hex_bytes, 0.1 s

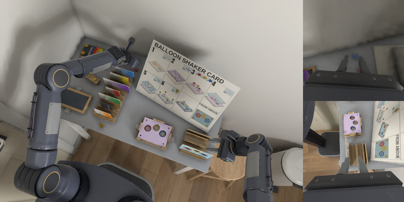R 284 953 163, -47 87 17, 34 0 94, 27. L -41 1060 632, 36 82 44, 78 0 -63, 32. Base. Camera 1109, 4 94 35, 100 -4 0

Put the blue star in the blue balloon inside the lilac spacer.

800800800800800800C1880781183B7927FB8A3B50800800800
